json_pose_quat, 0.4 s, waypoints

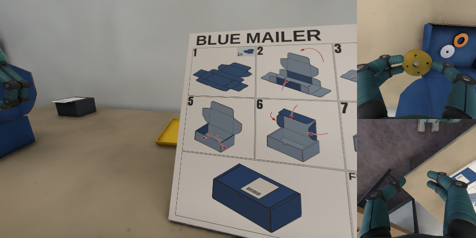R 367 -304 943, -1 13 -99, -1 99 13, 44, tips 0 -31 145, 12 30 147, -12 30 146. L 94 578 904, -1 0 -100, -73 68 1, 51, tips 0 37 135, 12 -31 131, -12 -31 131. Base. Head 46 18. Camera 164 67 980, 66 68 -31, 72 -70 0
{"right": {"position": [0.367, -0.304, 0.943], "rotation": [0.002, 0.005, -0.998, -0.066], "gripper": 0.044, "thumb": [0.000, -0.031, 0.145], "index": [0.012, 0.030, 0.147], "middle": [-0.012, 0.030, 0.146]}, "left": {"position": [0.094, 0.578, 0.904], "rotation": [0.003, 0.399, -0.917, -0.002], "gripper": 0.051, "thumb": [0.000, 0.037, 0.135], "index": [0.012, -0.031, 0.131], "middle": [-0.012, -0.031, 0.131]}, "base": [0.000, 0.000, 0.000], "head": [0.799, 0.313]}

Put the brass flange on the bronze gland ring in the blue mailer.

{"right": {"position": [0.367, -0.304, 0.942], "middle": [-0.012, 0.029, 0.147]}, "left": {"position": [0.010, 0.631, 0.902], "rotation": [0.004, 0.398, -0.918, -0.005], "gripper": 0.036, "thumb": [0.000, 0.025, 0.133], "index": [0.012, -0.024, 0.128], "middle": [-0.012, -0.024, 0.129]}}
